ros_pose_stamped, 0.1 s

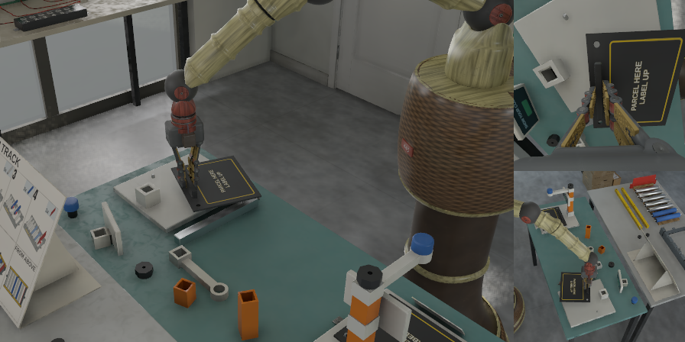R 785 -121 91, -1 1 -100, -99 -10 1, 13. Base. Camera 1010 1295 1050, -24 -80 -55, -96 28 1
pose: {position: {x: 0.7848, y: -0.1210, z: 0.0914}, orientation: {x: 0.742, y: -0.671, z: -0.006, w: 0.000}}
gripper: {position: 0.0134}
base: {forward: 0.0000, left: 0.0000, turn_left: 0.000}

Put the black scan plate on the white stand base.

pose: {position: {x: 0.8142, y: -0.1659, z: 0.0889}, orientation: {x: 0.823, y: -0.568, z: -0.001, w: -0.002}}
gripper: {position: 0.0003}
